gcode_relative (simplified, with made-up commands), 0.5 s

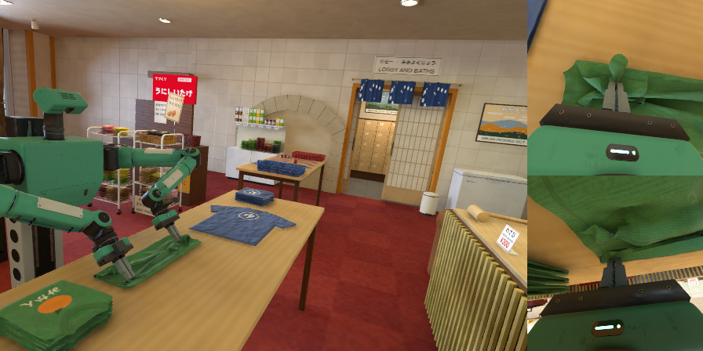R 650 -131 31, 69 5 -72, -7 100 1, 3. L 604 160 45, 67 5 -74, 6 -100 -1, 3. Base. Camera 1372 -767 593, -39 90 -20, 91 41 10

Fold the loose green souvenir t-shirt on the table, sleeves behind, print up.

T1 G91 G1 X12.6 Y1.3 Z8.4 A0.0 B1.9 C0.1 S0.4
T2 G91 G1 X14.2 Y0.5 Z11.4 A-0.3 B1.6 C0.0 S1.3
